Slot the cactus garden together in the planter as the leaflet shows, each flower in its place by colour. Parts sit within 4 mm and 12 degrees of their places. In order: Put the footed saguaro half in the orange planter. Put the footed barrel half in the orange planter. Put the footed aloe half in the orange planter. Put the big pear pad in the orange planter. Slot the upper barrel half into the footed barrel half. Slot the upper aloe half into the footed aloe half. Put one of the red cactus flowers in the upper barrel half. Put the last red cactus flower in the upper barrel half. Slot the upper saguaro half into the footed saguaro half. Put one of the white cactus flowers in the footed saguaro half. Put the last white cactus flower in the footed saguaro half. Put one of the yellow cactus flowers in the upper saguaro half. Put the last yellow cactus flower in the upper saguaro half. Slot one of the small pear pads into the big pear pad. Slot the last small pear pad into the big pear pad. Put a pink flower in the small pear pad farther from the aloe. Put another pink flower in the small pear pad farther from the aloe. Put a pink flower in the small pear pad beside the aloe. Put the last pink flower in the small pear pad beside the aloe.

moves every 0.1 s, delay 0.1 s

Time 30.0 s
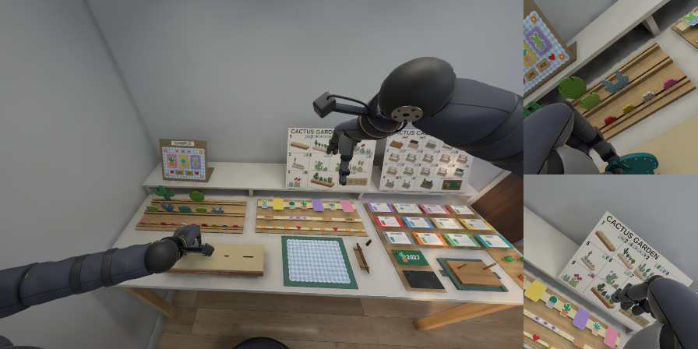C541 R545566331500600500508500600096t515488623i521606624m504606625r487607622l472604602e615543280 L442651321500600506505506400000t515461624i517447625m506455565r490458557l478458552e371585262 E505541

L500503501498500499500
L500506502496500498500
L500506502
L500505501
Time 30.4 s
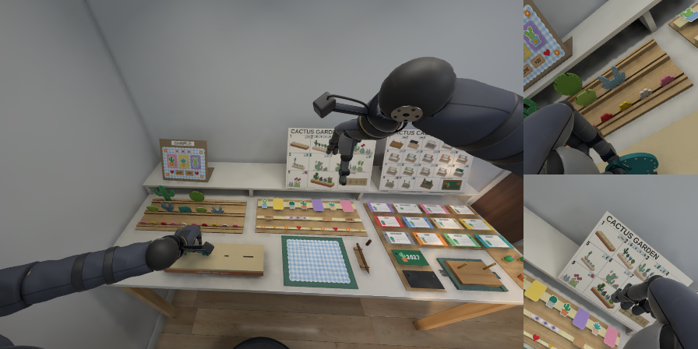C541 R545566331500600500508500600096t515488623i521606624m504606625r487607622l472604602e615543281 L442653322502600503505503400000t515461624i517447625m506455565r490458557l478458552e371585262 E505541

L500505499
L500505499
L500504500
hold
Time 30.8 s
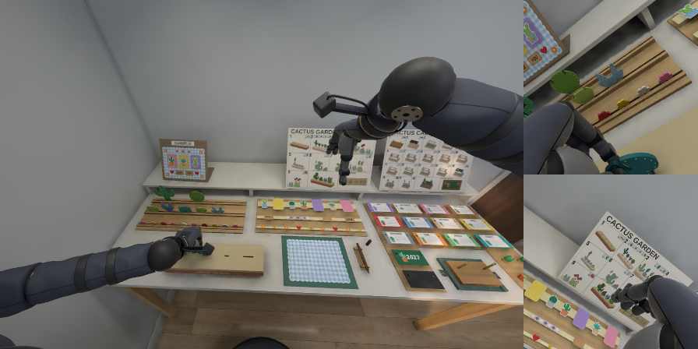C541 R545565331500600500508500600096t515488623i521606624m504606625r487607622l472604602e615543281 L442655322502600503505503400000t515461624i517447625m506455565r490458557l478458552e371586262 E505541

hold
hold
L500503499
L500506499
L500507500
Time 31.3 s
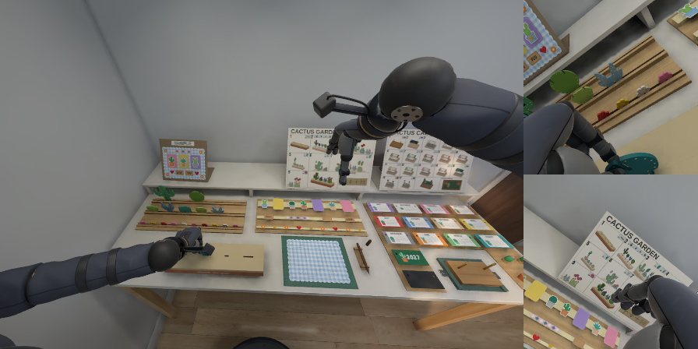C541 R545566331500600500508500600096t515488623i521606624m504606625r487607622l472604602e615543281 L442656322502600503505503400000t515461624i517447625m506455565r490458557l478458552e371586262 E505541

L500505500
hold
hold
hold
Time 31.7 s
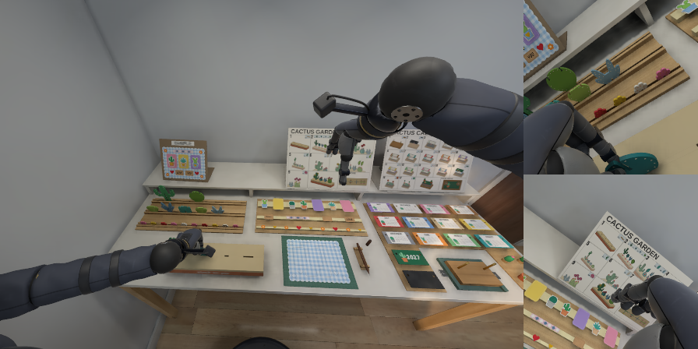C541 R545566331500600500508500600096t515488623i521606624m504606625r487607622l472604602e615543280 L442658322502600503505503400000t515461624i517447625m506455565r490458557l478458552e372587262 E505541

Lt500497499i500503499
Lt500499500i500501500
Lt500502500i500499500
Lt500503500i500497500
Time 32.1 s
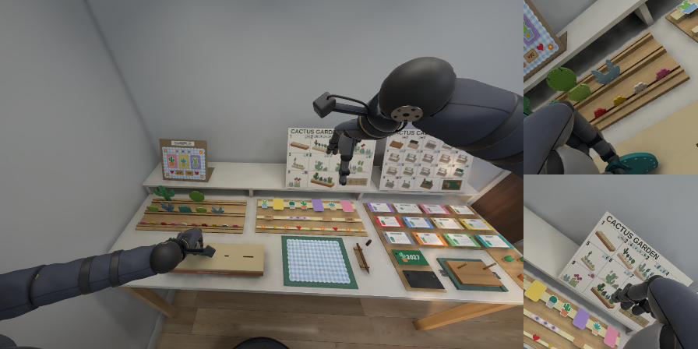C541 R545566331500600500508500600096t515488623i521606624m504606625r487607622l472604602e615543281 L442658322502600503505503400000t515462624i516446626m506455565r490458557l478458552e372587262 E505541

Lt500504500i500496500
Lt500505500i499493500m500500502r500500502l500500502
Lm500502504r500502503l500502504
Lt500502500m500501503r500501506l500501503
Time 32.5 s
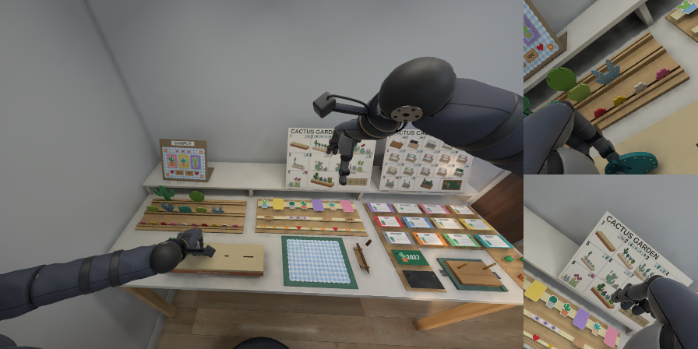C541 R545566331500600500508500600096t515488623i521606624m504606625r487607622l472604602e615543281 L442658322502600503505503400002t515466625i516442626m507455565r490458558l478458552e372587262 E505541

Lm500502505l501502504
Lr500500504l501501504
L500496500m500501504
L500490499r500500502
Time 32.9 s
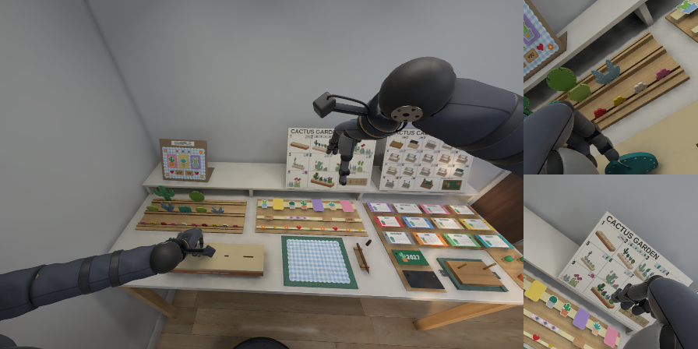C541 R545566331500600500508500600096t515488623i521606624m504606625r487607622l472604602e615543281 L442658322502600503505503400005t515468625i516438626m507458571r490460564l479461557e372587262 E505541

L498484503m500499502l500500501
L495480511
L490480522499500500500
L483486534m500499501
